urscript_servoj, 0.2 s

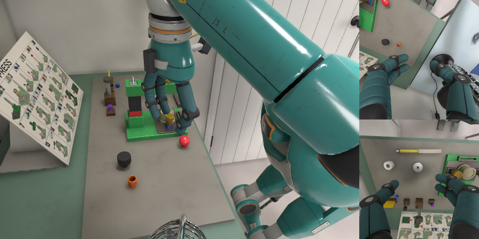R joints 130 102 -79 109 111 -101 -59, 445 -369 169, 0 0 -100, -13 99 0, 75, tips 0 -52 146, 12 40 143, -12 41 143. L joints 151 64 -80 78 120 -115 -10, 501 176 325, -3 -2 -100, -44 90 -1, 43, tips 0 31 145, 12 -30 147, -12 -29 146. Torso joints 338. Base. Camera 565 535 599, -18 -78 -61, -98 18 5
servoj([2.2686, 1.7827, -1.3863, 1.9075, 1.9350, -1.7582, -1.0376]) # right
rq_move(103) # right
set_thumb([0.000, -0.052, 0.146]) # right
set_index([0.012, 0.040, 0.143]) # right
set_middle([-0.012, 0.041, 0.143]) # right
servoj([2.6280, 1.1251, -1.3930, 1.3637, 2.1011, -2.0000, -0.1806]) # left
rq_move(168) # left
set_thumb([0.000, 0.031, 0.145]) # left
set_index([0.012, -0.030, 0.147]) # left
set_middle([-0.012, -0.029, 0.146]) # left
set_torso([0.338])
set_base([0.000, 0.000, 0.0000])

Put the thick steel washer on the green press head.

servoj([2.1523, 1.8002, -1.4260, 1.9600, 1.8728, -1.6181, -1.0785]) # right
rq_move(126) # right
set_thumb([0.000, -0.043, 0.142]) # right
set_index([0.012, 0.036, 0.136]) # right
set_middle([-0.012, 0.037, 0.137]) # right
servoj([2.6285, 1.1252, -1.3931, 1.3647, 2.1014, -2.0005, -0.1795]) # left
rq_move(167) # left
set_index([0.012, -0.029, 0.147]) # left
